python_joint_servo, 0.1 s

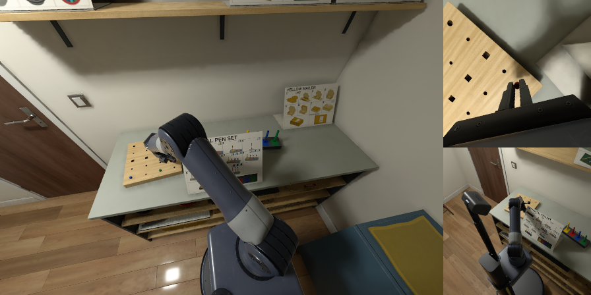R joints -39 62 62 -18 51 74, 555 338 901, 24 -11 -96, -41 -91 0, 12. Torso joints 576. Base. Head -9 49. Camera 17 142 1598, 64 -11 -76, -16 -99 0
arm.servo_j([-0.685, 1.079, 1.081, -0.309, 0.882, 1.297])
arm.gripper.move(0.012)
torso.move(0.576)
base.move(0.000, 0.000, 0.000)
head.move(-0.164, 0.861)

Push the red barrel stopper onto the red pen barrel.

arm.servo_j([-0.636, 1.132, 0.923, -0.282, 0.975, 1.217])
arm.gripper.move(0.000)
